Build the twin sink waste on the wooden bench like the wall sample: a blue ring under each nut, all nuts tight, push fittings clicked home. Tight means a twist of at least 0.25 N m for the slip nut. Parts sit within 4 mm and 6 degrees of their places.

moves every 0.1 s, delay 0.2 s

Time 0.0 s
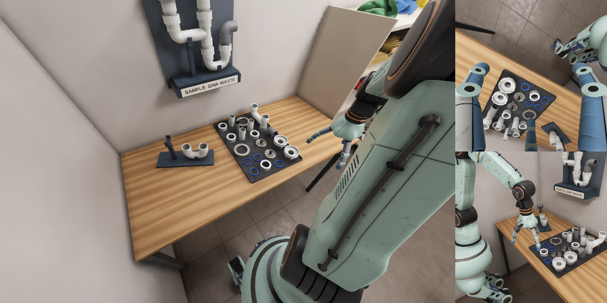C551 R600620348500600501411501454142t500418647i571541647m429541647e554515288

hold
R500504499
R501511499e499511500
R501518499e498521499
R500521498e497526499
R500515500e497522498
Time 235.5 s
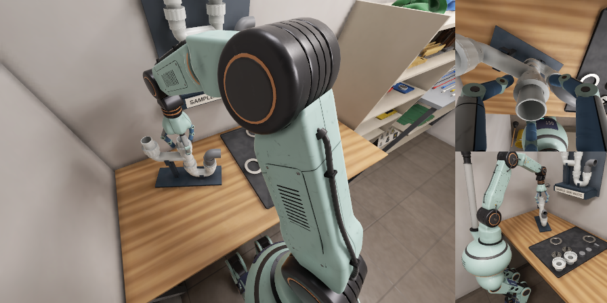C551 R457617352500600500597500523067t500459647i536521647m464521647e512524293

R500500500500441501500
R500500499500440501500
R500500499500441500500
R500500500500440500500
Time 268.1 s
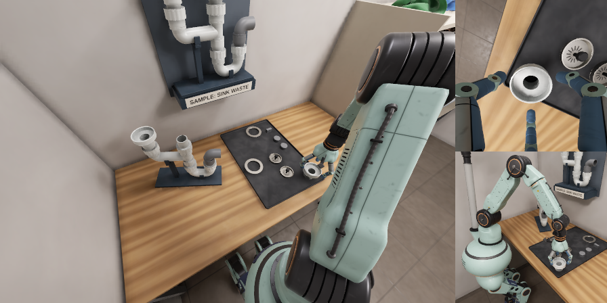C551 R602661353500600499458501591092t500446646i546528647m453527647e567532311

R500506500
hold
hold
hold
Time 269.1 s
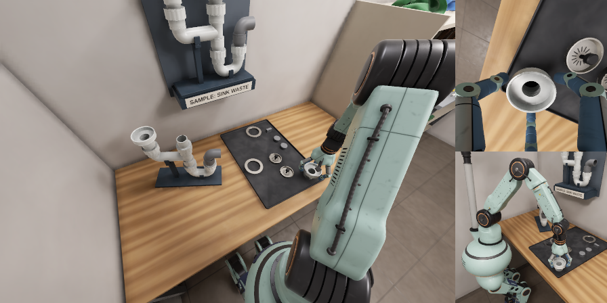C551 R602664352500600500458501591083t500451646i543525647m457525647e568533313

Rt500500501i496498500m500499500
Rt500507500i490495499m509494499
Rt500522495i473484492m528484492
Rt500536487i459476480m543476480
R500496500t500538485i456474476m546474476
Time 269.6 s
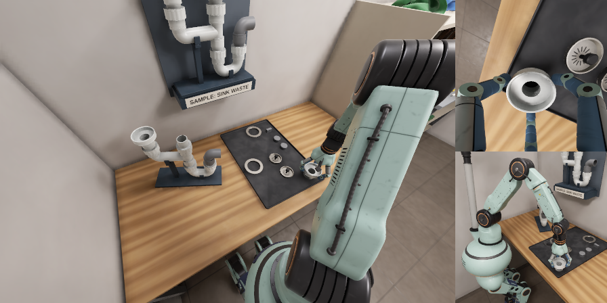C551 R602664352500600500458501591075t500455647i539522647m459523647e568533313

R500488500
R493477500m545472477
R481466501
R468462501m544472477
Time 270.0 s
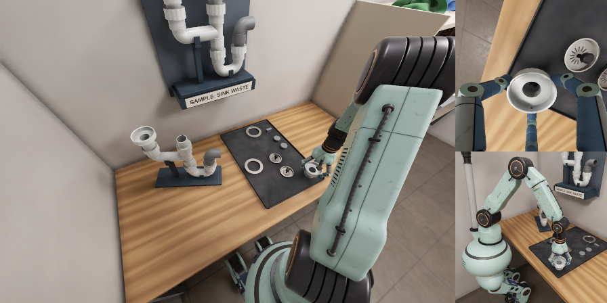C551 R601659352500600500458500591073t500457646i538522646m461524646e566530310

R460463501
R456466502
R454468502500499501500
R453470502
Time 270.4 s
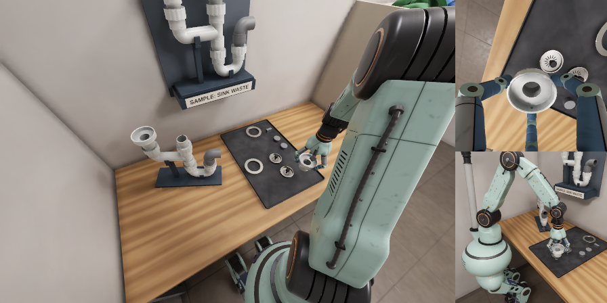C551 R585643353501600500458500591073t500457646i538522646m461524646e554521299

R453471501
R453471502
R452472502
R451473502500499500500
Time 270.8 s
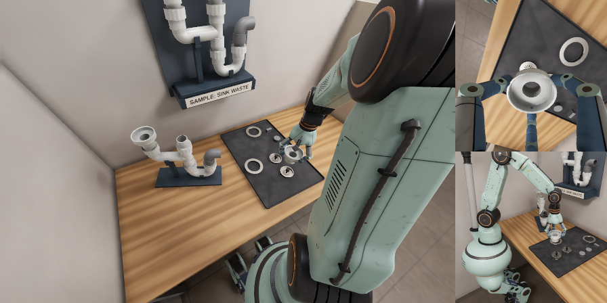C551 R565630354500600500457500590073t500457646i538522646m461524646e544515289

R451473502
R450474502
R450475502
R450475502
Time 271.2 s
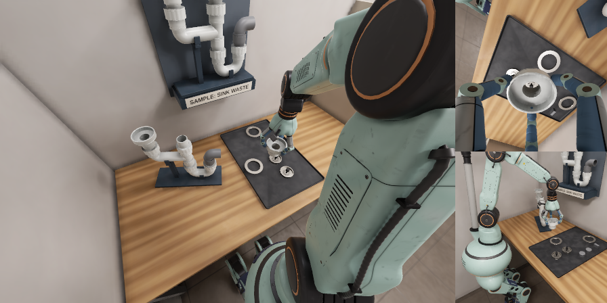C551 R543619355501600500457500590073t500457646i538522646m461524646e539512280

R450476502
R449476502i456475477m544471477
R449477502
R449479502499499501500
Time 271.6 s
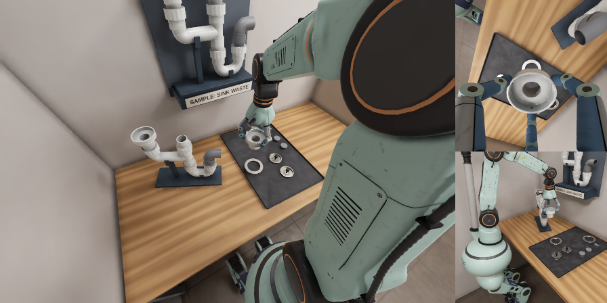C551 R521608356501600500457500590073t500457646i538522646m461524646e536512277

R448480502
R448481502
R447482502
R446483502
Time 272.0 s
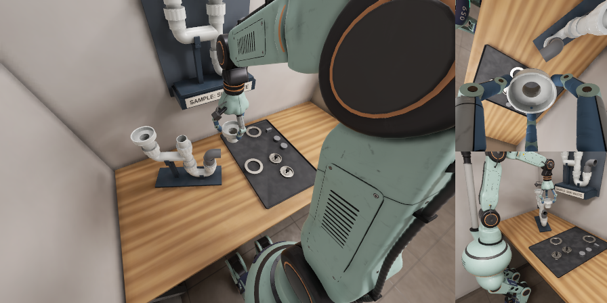C551 R499599356501600499456501590073t500457646i538523646m460524646e532513281

R447485502501499500500
R447488502
R448491502500500501500
R456494501
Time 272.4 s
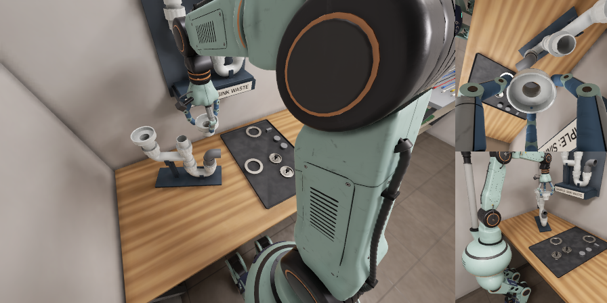C551 R475592358501600500455500589073t500457646i538523646m460524646e523517287

R470497501
R483499500
hold
hold
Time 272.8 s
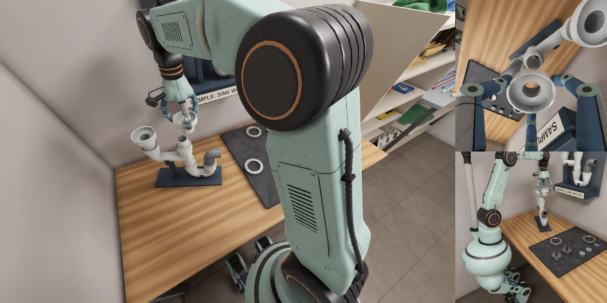C551 R461590358500600500455500590073t500457646i538523646m460524646e516522292

hold
hold
hold
R496500495
R492501489
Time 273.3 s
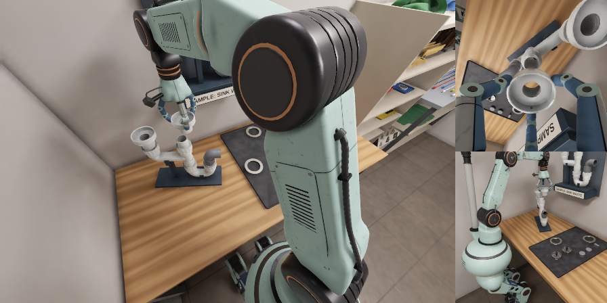C551 R461590358500600500455500590073t500457646i538523646m460524646e516522292

R490504486
R491507487
R495509491
R498510497
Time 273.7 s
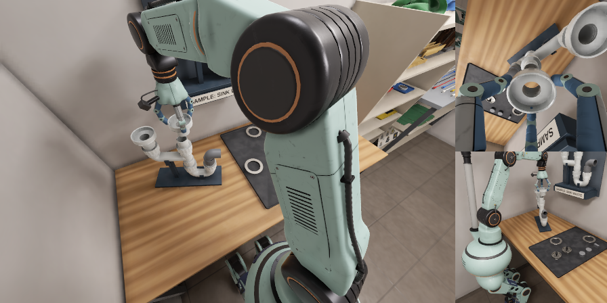C551 R458592354500600500455500590073t500457646i538523646m460524646e515521290

R500510500
R500510500
R500512500
R500515500
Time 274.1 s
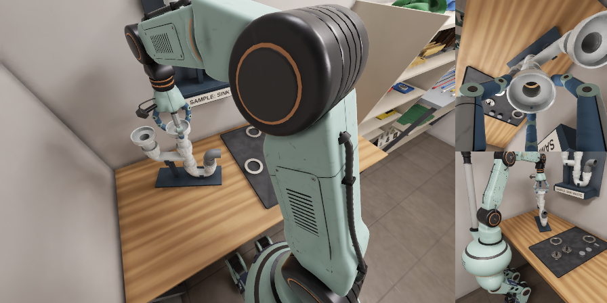C551 R457596352500600500455500590073t500457646i538523646m460524646e515521290

R500514500
R500512500
R500510500
R500512500
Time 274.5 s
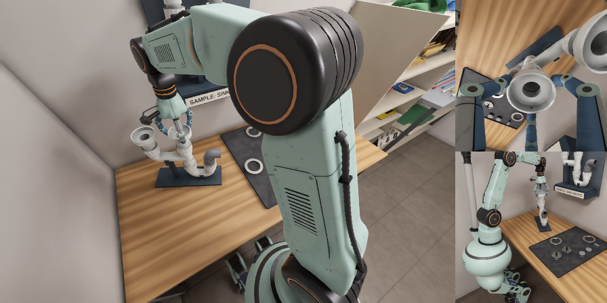C551 R457602352500600500455500590073t500457646i538522646m460524646e514522291

R500516501
R500518501m545474478
hold
R499517501
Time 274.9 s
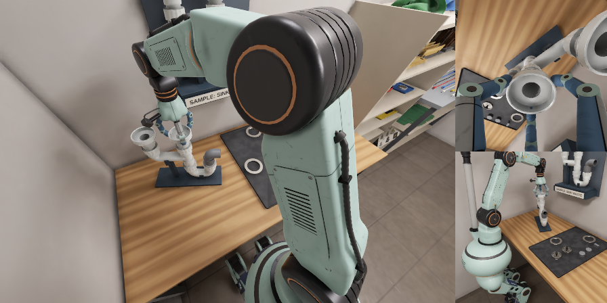C551 R456602352499600500455499589073t500457645i537522645m460523646e514522291

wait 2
R499512501
R499507501
R500502501
R500497501
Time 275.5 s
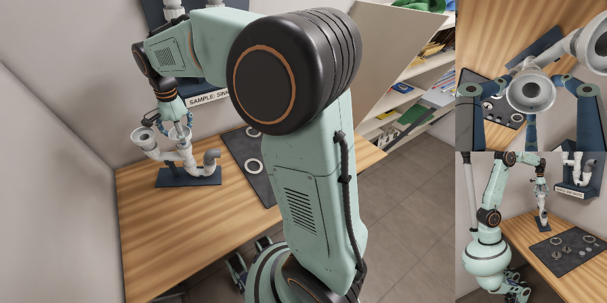C551 R456602352500600500456500590073t500457645i537522646m460524646e514522291

R500497501
hold
hold
Rt500519496i476486493m525485493
Rt500499500i499500500m500500501
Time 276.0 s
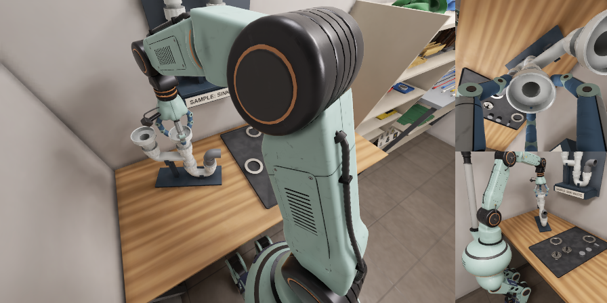C551 R457602352500600500456500590073t500456646i538522646m460523646e515522290

Rt500498500i502501500m498501500
R500498500t500497500i503502500m497502500
Rt500491500i509505500m492505499
Rt500482500i516509500m486508500
Rt500485500i512507500m490506500
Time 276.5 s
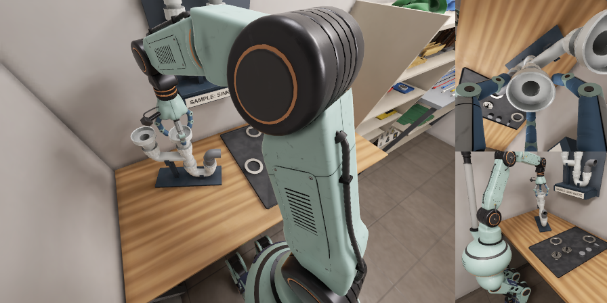C551 R457601352500600500455500590083t500451646i542524646m456525647e515522290

Rt500493500
hold
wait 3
R500497500
R500490500
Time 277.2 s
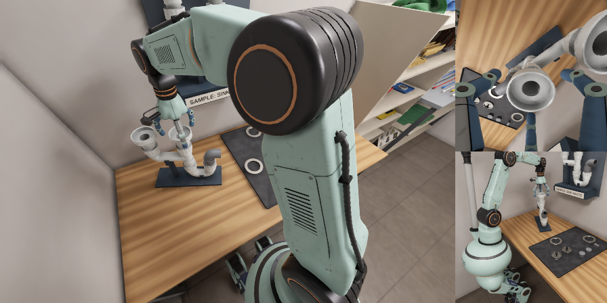C551 R457601352500600500455500590108t500438646i554531646m446531647e515522290

R503483501
R509477502
R522479504
R537485507500502500500
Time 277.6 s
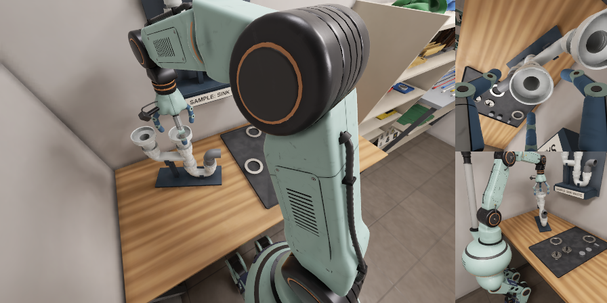C551 R459594352500600500455500590108t500438646i554531646m446531647e516521289

R547494509500503500500
R549503510500504500500
R548511510500504499500
R548517509500504499500
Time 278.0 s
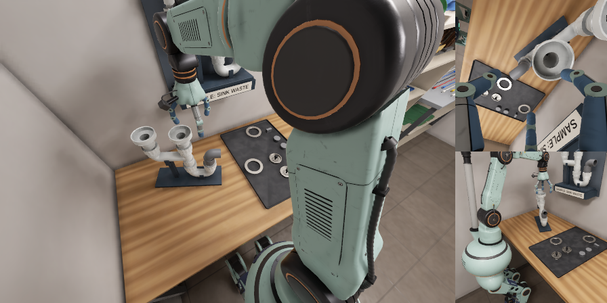C551 R477591356499600500459500591108t500438646i554531646m446531647e525516285

R545522508500504499500
R543527508500504499500
R540531508500504500500
R538535508500505500500
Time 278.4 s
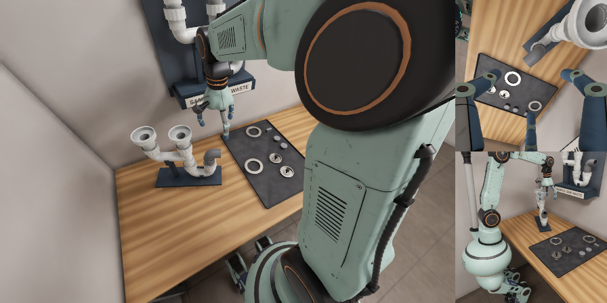C551 R497601359500600500465500594108t500438646i554531646m446531647e530515284

R535537507500505499500
R532539506500504499500
R530541505500504499500
R527542505501504500500
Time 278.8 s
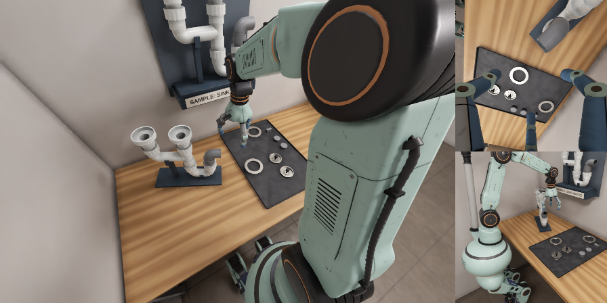C551 R512617362500600499471501596108t500438646i554531646m446531647e532516288

R525544504501504500500
R524545504500504500500
R522547504500504499500
R520548504501504499500
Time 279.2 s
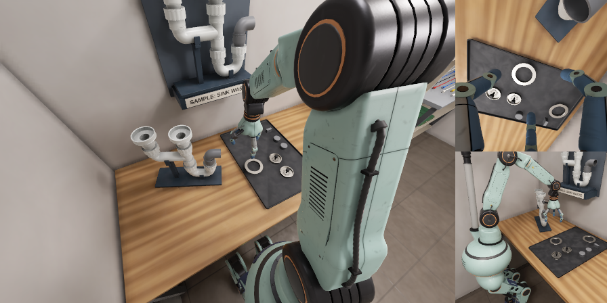C551 R524636364499600499477501597108t500438646i554531646m446531647e533520297

R517547503501504500500
R516545502500503500500
R513537502
R508525501
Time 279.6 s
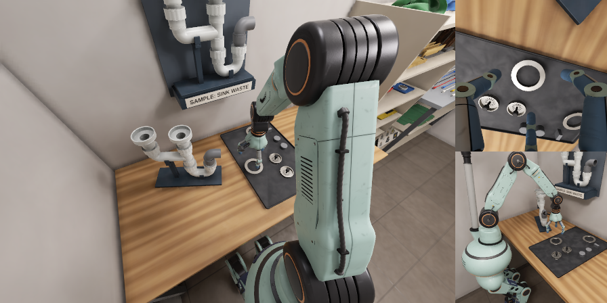C551 R532657366500600499482501598108t500438646i554531646m446531647e534528310

R504514500
hold
hold
hold
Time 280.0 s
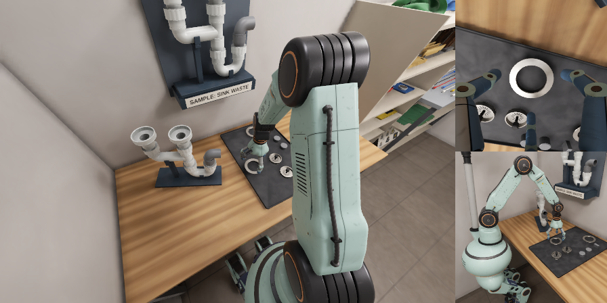C551 R534664366500600499483501598108t500438646i554531646m446531647e535532315

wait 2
R499507500
R499514500
R499519499
R499519499501501500500
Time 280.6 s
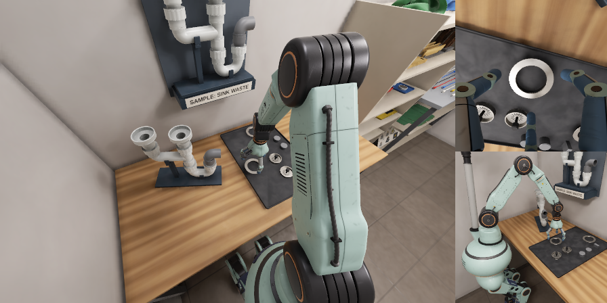C551 R534666366500600500483500598108t500438646i554531646m446531647e534534317

R500515499
R500509500
hold
hold
